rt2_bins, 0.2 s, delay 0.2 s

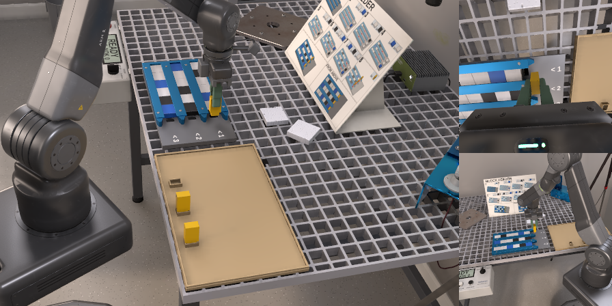R 532 50 944, 0 -1 -100, -45 -90 1, 15. Camera -274 -863 1771, 53 56 -63, 76 -65 6

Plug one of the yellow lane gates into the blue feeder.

0 129 131 126 128 128 128 255
